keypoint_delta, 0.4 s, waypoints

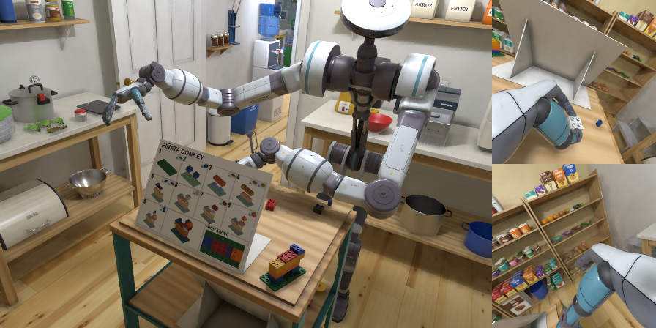R -412 483 1279, 27 59 -76, -94 0 -33, 119, tips 21 -14 152, 30 130 154, 6 130 155. L -85 701 1213, -80 57 18, 22 -1 98, 12, tips 21 -34 153, 23 -80 154, 9 -54 81. Base. Camera 1628, 3 45 89, 100 -6 0

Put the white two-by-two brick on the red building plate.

R500499500t500500500i500500500m500500500 L572475443488500454500499478t501481495i503520494m500499498 B500500500
